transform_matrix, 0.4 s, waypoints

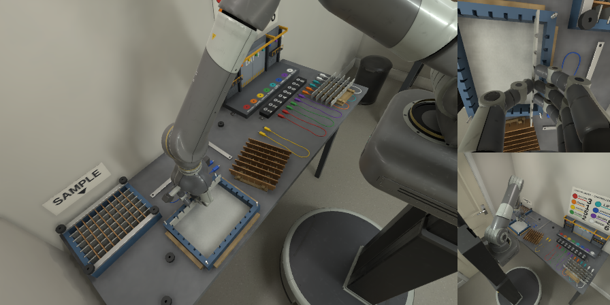R 521 353 883, 11 1 -99, 99 -5 11, 0, tips 0 -11 175, 30 10 178, 0 10 178, -30 10 178. Base. Camera 165 565 1556, 43 -47 -77, -79 -61 -7
matrix: 0.054 0.992 0.111 0.521 0.998 -0.055 0.005 0.353 0.011 0.110 -0.994 0.883; gripper: 0.000; thumb: 0.000 -0.011 0.175; index: 0.030 0.010 0.178; middle: 0.000 0.010 0.178; ring: -0.030 0.010 0.178
base: 0.000 0.000 0.000

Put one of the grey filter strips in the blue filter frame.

matrix: 0.054 0.992 0.117 0.521 0.999 -0.054 -0.001 0.353 0.005 0.117 -0.993 0.878; thumb: 0.000 0.001 0.170; index: 0.030 0.003 0.175; middle: 0.000 0.003 0.175; ring: -0.030 0.002 0.175
